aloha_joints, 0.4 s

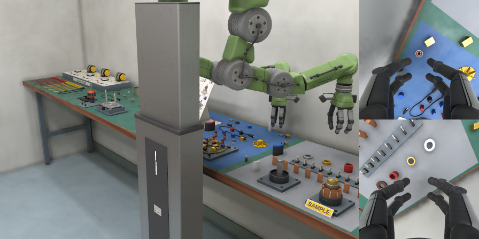R joints 20 -18 81 42 132 132 58, 474 -343 142, 0 0 -100, 60 80 0, 36, tips 18 -26 146, 18 26 147, -18 26 147, -18 -26 146. L joints -23 12 44 39 38 -116 91, 543 -2 64, 0 1 -100, -88 -48 -1, 31, tips 18 23 147, 18 -23 146, -18 -24 146, -18 23 146. Torso joints 751. Base. Camera -904 -1057 641, 59 74 -30, 78 -63 -2
[-0.410, 0.209, 0.767, 0.674, 0.667, -2.022, 1.583, 0.24, 0.018, 0.023, 0.147, 0.018, -0.023, 0.146, -0.018, -0.024, 0.146, -0.018, 0.023, 0.146, 0.355, -0.315, 1.409, 0.732, 2.302, 2.302, 1.013, 0.28, 0.018, -0.026, 0.146, 0.018, 0.026, 0.147, -0.018, 0.026, 0.147, -0.018, -0.026, 0.146, 0.751, 0.000, 0.000, 0.000]

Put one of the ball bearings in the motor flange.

[-0.408, 0.267, 0.633, 0.637, 0.584, -1.860, 1.496, 0.25, 0.018, 0.023, 0.146, 0.018, -0.024, 0.146, -0.018, -0.024, 0.146, -0.018, 0.023, 0.146, 0.355, -0.316, 1.410, 0.733, 2.302, 2.302, 1.013, 0.28, 0.018, -0.026, 0.146, 0.018, 0.026, 0.147, -0.018, 0.026, 0.147, -0.018, -0.026, 0.146, 0.751, 0.000, 0.000, 0.000]
